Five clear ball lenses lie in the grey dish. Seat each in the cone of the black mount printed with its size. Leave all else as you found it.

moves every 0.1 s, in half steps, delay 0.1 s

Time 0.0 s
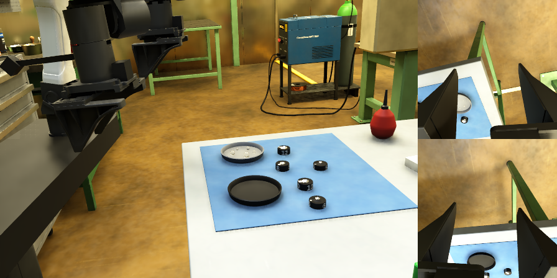C521 R449549392501600501507499600075 L465537459501600499507500600075

hold
L513506492499504496500
L536516479499508492460
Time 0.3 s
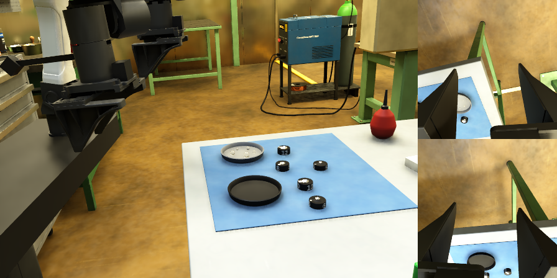C521 R449549392501600501507499600075 L465537458501600499507501600075

L560530463498514486460
L581544448497518481467
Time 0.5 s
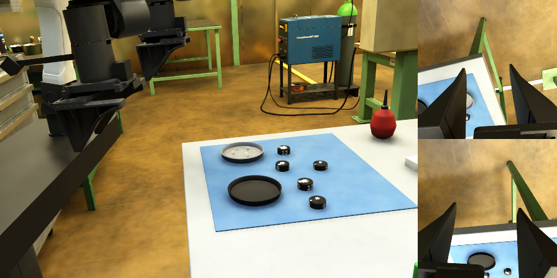C521 R449549392501600501507499600075 L469539456504600499510501599043

L590548439497520477500
L595546438498520475500
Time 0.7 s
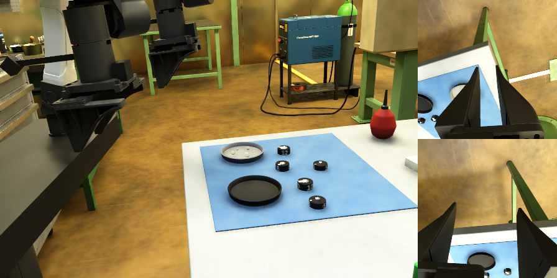C521 R449549392501600501507499600075 L476544451510599497516502599021

L595544438496522475500
L595546438495522477500
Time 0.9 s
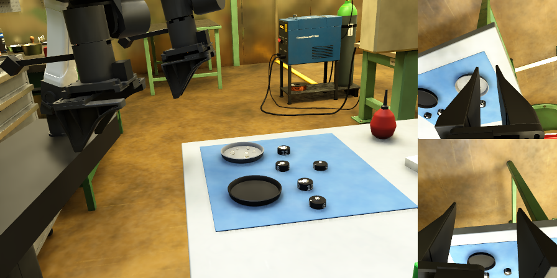C521 R449549392501600501507499600075 L485548445517598495523501597021

L590548439497522477500
L590550439497520477500
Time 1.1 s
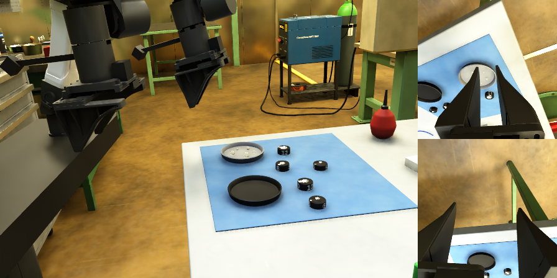C521 R449549392501600501507499600075 L493553439523597492530501596021

L581544446497518479500
L570538454497516481500
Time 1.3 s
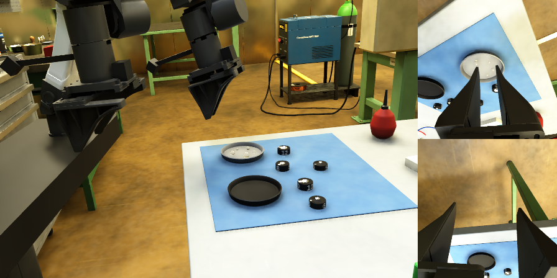C521 R449549392501600501507499600075 L501557434529595489536500593021

L554530464498512486500
L538522476500508490500
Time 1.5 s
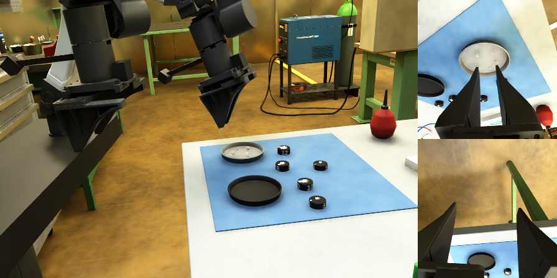C521 R449549392501600501507499600075 L507561430534593486540499592021

L527514484499506494500
hold
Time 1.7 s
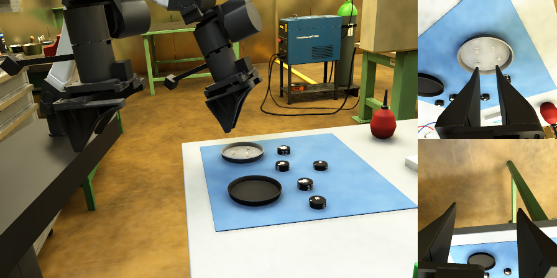C521 R449549392501600501507499600075 L509562429536592485542499591021

hold
hold
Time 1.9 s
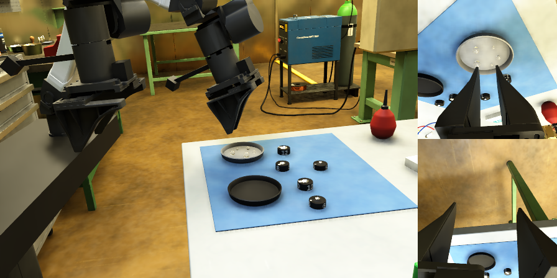C521 R449549392501600501507499600075 L510562428536592485542499591021

L517510478499502496500
L528518466497504495500
L533526457495504493500
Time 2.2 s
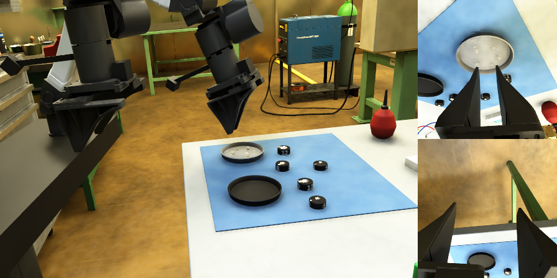C521 R449549392501600501507499600075 L510563428536592485542499591021

L531528458495504495500
L524526465
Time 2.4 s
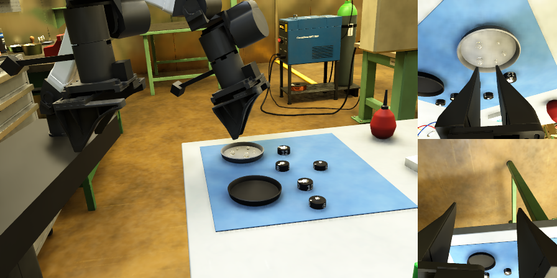C521 R449549393501600501507499600075 L513565424537591483544499590021

L518520474496502497500
L511514483
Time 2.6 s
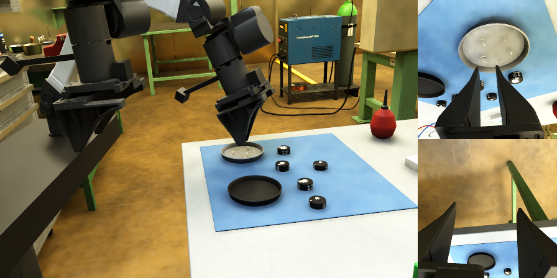C521 R449549392501600501507499600075 L515567421538591482544499590021

hold
hold
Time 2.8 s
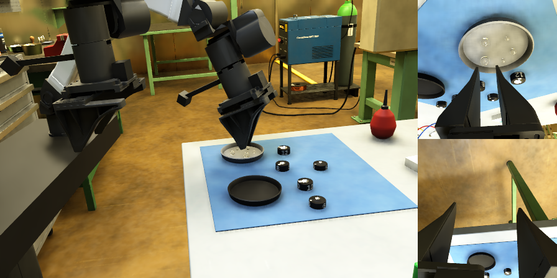C521 R449549392501600501507499600075 L516568421538591482545499589021

hold
L506520489
L506530489497502504500
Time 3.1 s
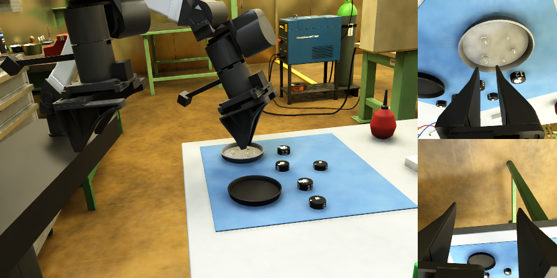C521 R449549392501600501507499600075 L516568421538590482545499590021

L503534490
L501530492499502504500
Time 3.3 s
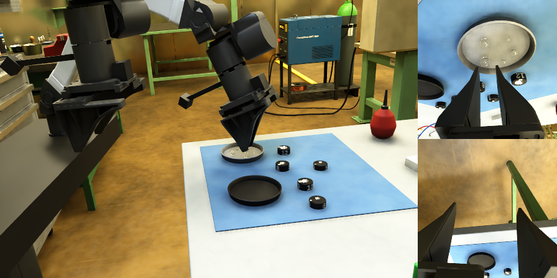C521 R449549392501600501507499600075 L516570421538591481545500590021

hold
L501514492
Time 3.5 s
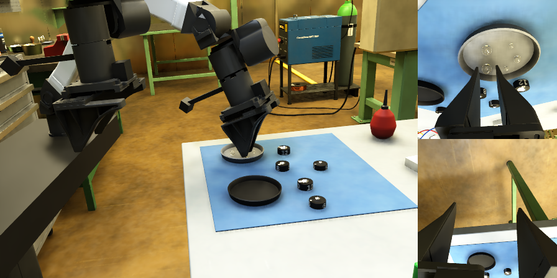C521 R449549392501600501507499600075 L516572420537591482545500589021

hold
hold
L503512496498502502497
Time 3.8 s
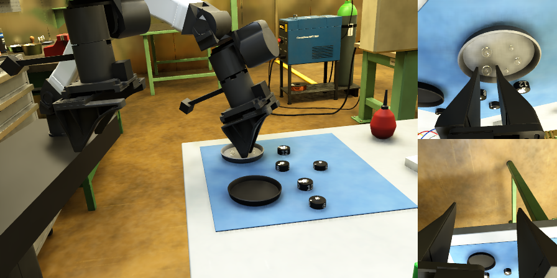C521 R449549392501600501507499600075 L516573420536591481545500589021

hold
L501512492500502502497
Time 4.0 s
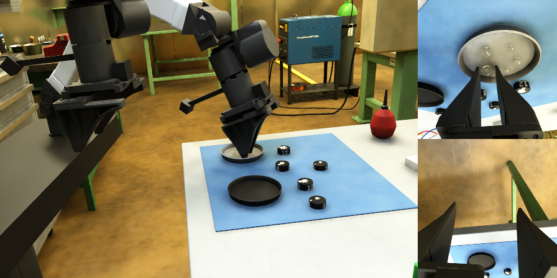C521 R449549392501600501507499600075 L516573420536591481545500589018

hold
L504510499500500500497
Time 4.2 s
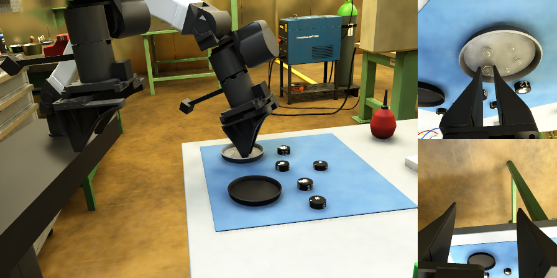C521 R449549392501600501507499600075 L516573420536591481545501589015

hold
L501510496500500502497
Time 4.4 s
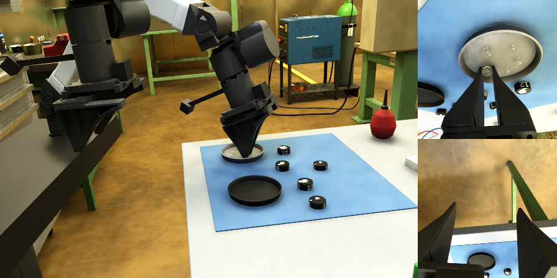C521 R449549392501600501507499600075 L516573420536591481545500589012

hold
hold
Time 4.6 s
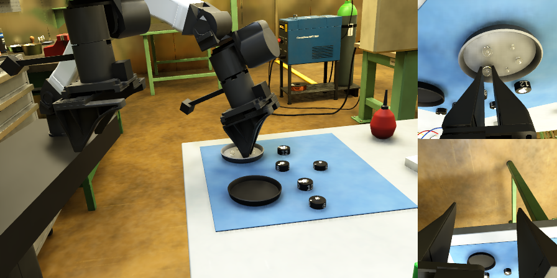C521 R449549392501600501507499600075 L516573420536591481545501589011

hold
L502474498498500500500
L510442500497500495500
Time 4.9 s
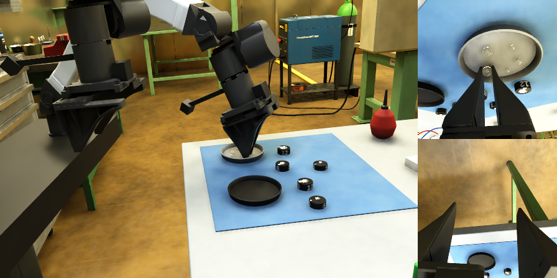C521 R449549392501600501507499600075 L516572420536591481545501589011

L536428504494496485500
L563428510490492476500
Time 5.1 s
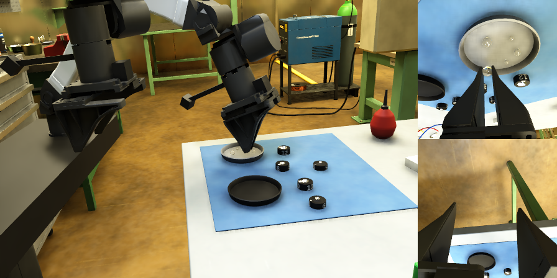C521 R449549392501600501507499600075 L518569420537591481545500589011

L578450518488488472500
L584476519490488472500
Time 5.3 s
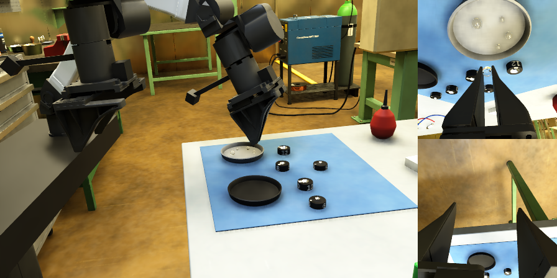C521 R449549392501600501507499600075 L523565421543588480542500591011

L575500516491488476500
L559520511493490483500
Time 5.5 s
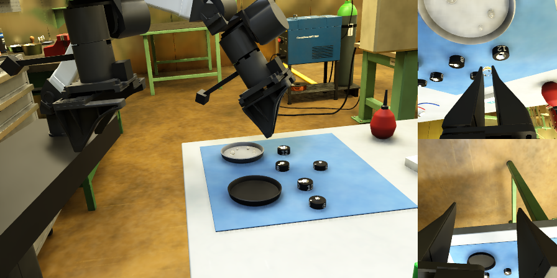C521 R449549392501600501507499600075 L530563423551583479539500592011

L537534510496494489500
L515544510
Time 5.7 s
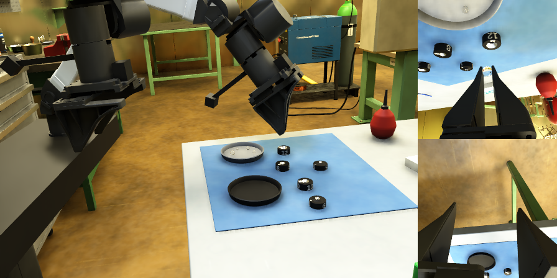C521 R449549392501600501507499600075 L536563423557579477537500593011

hold
L498532510
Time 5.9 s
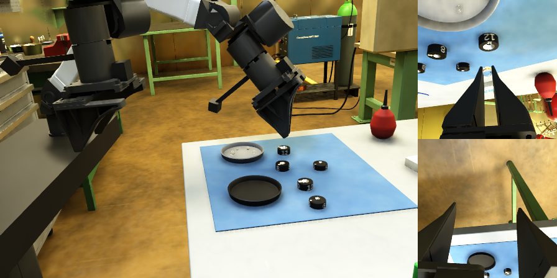C521 R449549392501600501507499600075 L537565424558578477537500593011

hold
hold
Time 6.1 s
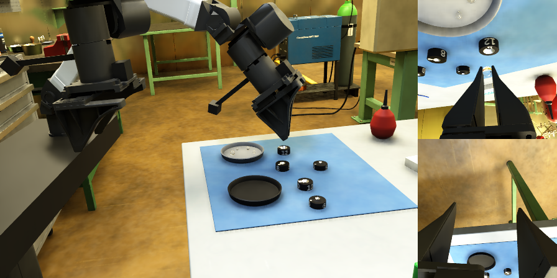C521 R449549392501600501507499600075 L536566424558578477537500593011

L498532510505496505500
L496544512507496507500
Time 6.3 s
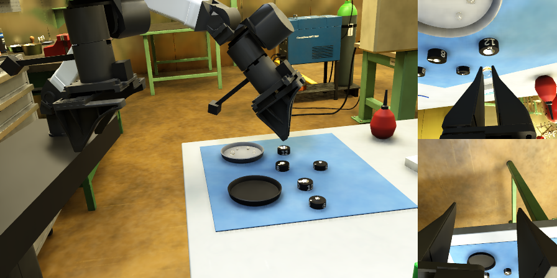C521 R449549392501600501507499600075 L536566424558578477536500593011

L496546512507496507500
L497538510505498507500
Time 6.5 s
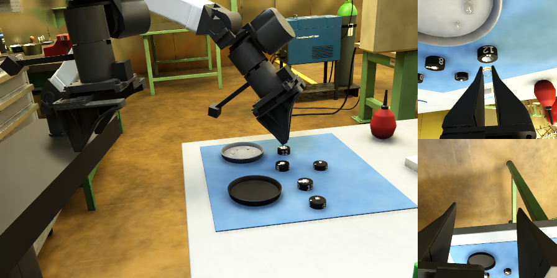C521 R449549392501600501507499600075 L536569424557580479536499593011

L498528510
L497524506
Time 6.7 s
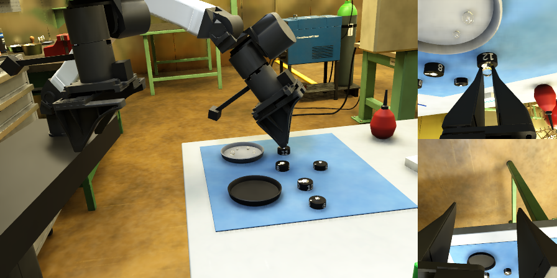C521 R449549392501600501507499600075 L536570425556580480536499593011

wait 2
L497524508503498505504
hold
L495502503504500503506
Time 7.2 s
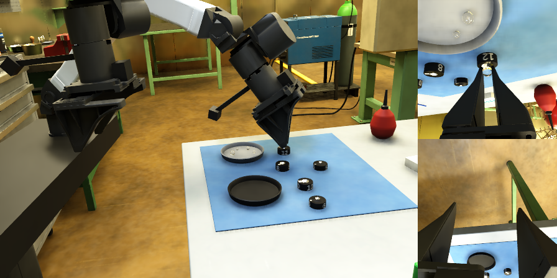C521 R449549392501600501507499600075 L536570425556580480535499594012

L496462501502500500500
L475440504503502505500
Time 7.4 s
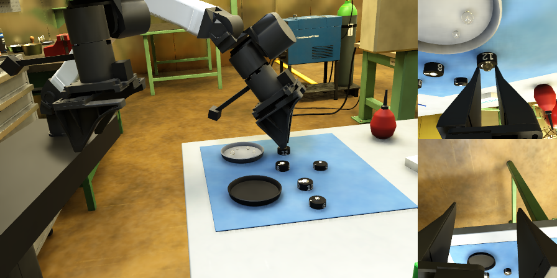C521 R449549392501600501507499600075 L536570424556580480536499593018

L439438503506506513500
L411448498507510517500
